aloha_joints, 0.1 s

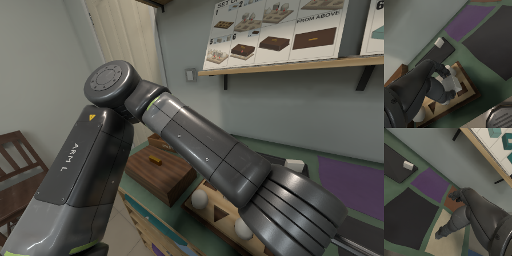R joints 140 65 -82 105 -86 100 -140, 440 -320 284, 0 0 -100, 100 0 0, 96, tips 15 -12 123, 21 106 124, 4 106 125, -13 107 122, -28 104 102. L joints 142 20 -105 130 84 -73 105, 378 3 95, 1 0 -100, -99 12 -1, 35, tips 15 -21 124, 23 -71 125, 6 -70 126, -11 -42 56, -22 -42 51. Torso joints 177. Base. Head 34 17. Camera 160 51 431, 73 54 -43, 56 -82 -10
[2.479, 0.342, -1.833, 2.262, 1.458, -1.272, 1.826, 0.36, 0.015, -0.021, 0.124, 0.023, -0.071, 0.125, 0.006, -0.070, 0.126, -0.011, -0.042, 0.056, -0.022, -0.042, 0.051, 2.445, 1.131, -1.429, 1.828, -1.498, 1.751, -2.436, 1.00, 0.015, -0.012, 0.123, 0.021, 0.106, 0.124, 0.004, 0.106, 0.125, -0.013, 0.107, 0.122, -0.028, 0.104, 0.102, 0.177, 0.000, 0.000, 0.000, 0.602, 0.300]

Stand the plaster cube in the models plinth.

[2.461, 0.317, -1.865, 2.282, 1.413, -1.261, 1.886, 0.21, 0.015, -0.039, 0.120, 0.023, -0.063, 0.123, 0.005, -0.061, 0.123, -0.011, -0.043, 0.056, -0.022, -0.042, 0.051, 2.445, 1.132, -1.429, 1.829, -1.497, 1.751, -2.436, 1.00, 0.015, -0.012, 0.123, 0.021, 0.106, 0.124, 0.004, 0.106, 0.125, -0.013, 0.107, 0.122, -0.028, 0.104, 0.102, 0.177, 0.000, 0.000, 0.001, 0.602, 0.300]
